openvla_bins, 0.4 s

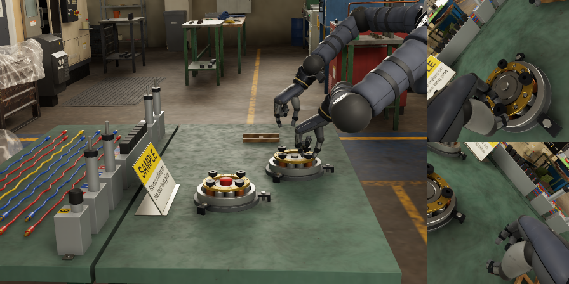R 255 -66 1996, 3 96 27, -97 9 -24, 19, tips 15 23 125, 15 70 126, 6 43 74, -10 40 66, -22 39 59. L 293 36 1762, 3 96 26, 91 8 -40, 9, tips 16 -30 124, 15 -64 125, 6 -44 72, -10 -40 64, -21 -39 58. Base. Camera 1435, -3 -96 -27

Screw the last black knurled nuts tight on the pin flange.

128 128 128 128 128 128 49 128 128 128 128 128 128 128 128 128 128 128 128 128 128 128 128 128 128 130 219 153 0 129 122 124 129 134 124 128 128 125 128 128 126 128 127 127 128 128 128
